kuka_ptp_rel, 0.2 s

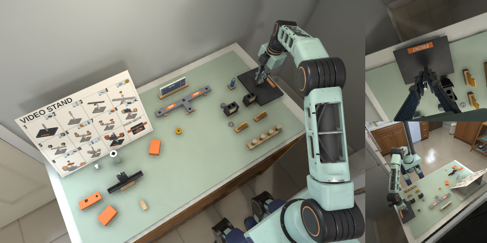R joints 25 56 -13 63 14 62 55, 582 -324 93, 2 2 -100, -100 7 -2, 12. Torso joints 377. Base. Camera 169 357 987, 40 -25 -88, -52 -85 0

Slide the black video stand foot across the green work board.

PTP_REL {A1 0.11, A2 -1.66, A3 -0.11, A4 3.27, A5 0.13, A6 -1.55, A7 -0.39}
GRIP(0.0)
